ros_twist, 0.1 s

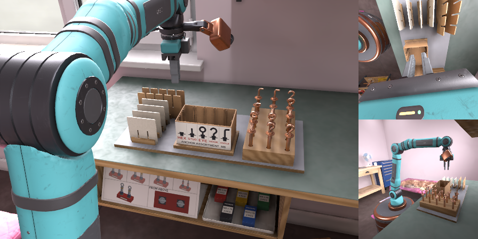R 755 -21 221, 0 -1 -100, 100 5 0, 18. Base. Camera -90 -241 613, 82 21 -53, 21 -98 -6

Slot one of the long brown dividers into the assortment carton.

twist: {linear: {x: 0.175, y: 0.164, z: -0.058}, angular: {x: -0.03, y: 0.00, z: -0.22}}
gripper: {position: 0.018}
cmd_vel: {linear: {x: 0.000, y: 0.000}, angular: {z: 0.00}}
